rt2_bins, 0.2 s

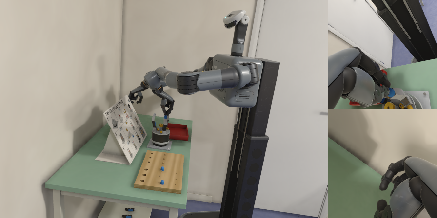R 527 -479 169, -1 0 -100, 94 -33 -1, 7, tips 17 30 107, 25 63 109, 6 44 75, -13 40 67. L 381 -99 226, 3 -6 -100, 97 22 1, 0, tips 17 -44 122, 24 -54 125, 6 -52 123, -13 -41 62. Base. Camera 691 1313 679, -20 -94 -29, -98 18 8

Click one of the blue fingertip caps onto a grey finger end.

0 128 128 128 128 128 128 237 128 128 128 128 128 128 128 128 128 128 128 128 128 128 128 128 128 128 192 128 137 129 129 121 128 128 121 129 128 128 129 128 128 128
